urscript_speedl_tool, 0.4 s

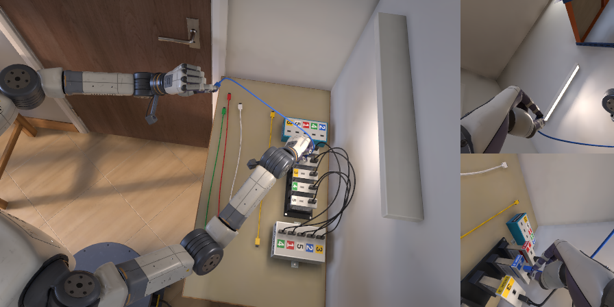R 290 1057 456, 62 78 -9, 15 0 99, 0, tips 16 41 124, 16 54 125, 6 43 70, -10 41 62, -21 40 56. L -15 802 545, 100 9 -1, -8 92 38, 0, tips 15 -37 124, 16 -56 126, 7 -45 62, -10 -43 56, -22 -42 51. Base. Camera 2000, 4 91 40, 100 -4 0

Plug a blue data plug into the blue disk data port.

speedl(in_tool([0.000, 0.000, 0.000, 0.00, 0.00, 0.00]), a=5) # right
rq_move(226) # right
set_thumb([0.000, -0.017, 0.002]) # right
set_index([-0.001, 0.019, 0.001]) # right
set_middle([0.000, 0.000, 0.005]) # right
set_ring([0.000, 0.000, 0.005]) # right
set_little([0.002, -0.001, 0.008]) # right
speedl(in_tool([0.000, 0.000, 0.000, 0.00, 0.00, 0.00]), a=5) # left
rq_move(255) # left
set_thumb([0.000, 0.000, 0.000]) # left
set_index([0.000, 0.000, 0.000]) # left
set_middle([0.000, 0.000, 0.000]) # left
set_ring([0.000, 0.000, 0.000]) # left
set_little([0.000, 0.000, 0.000]) # left
set_base([0.000, 0.000, 0.000])
